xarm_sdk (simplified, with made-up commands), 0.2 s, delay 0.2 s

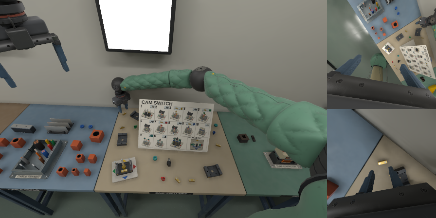R 991 -249 943, -1 0 -100, 5 -100 0, 40. L 735 92 1467, 0 0 -100, 0 -100 0, 110. Base. Camera 274 112 1681, 49 -54 -69, -70 -71 5
right.set_servo_cartesian([991.1, -249.1, 943.0, -180.0, 0.5, 2.9])
right.set_gripper_position(309)
left.set_servo_cartesian([735.4, 91.6, 1467.0, -179.9, 0.1, 0.1])
left.set_gripper_position(850)
base.move(0.0, 0.0, 0.0)

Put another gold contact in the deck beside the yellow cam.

right.set_servo_cartesian([1003.1, -255.4, 927.7, -180.2, 0.1, 4.0])
right.set_gripper_position(345)
left.set_servo_cartesian([734.5, 91.9, 1467.5, -179.9, 0.1, 0.1])
base.move(0.1, 0.0, 0.0)
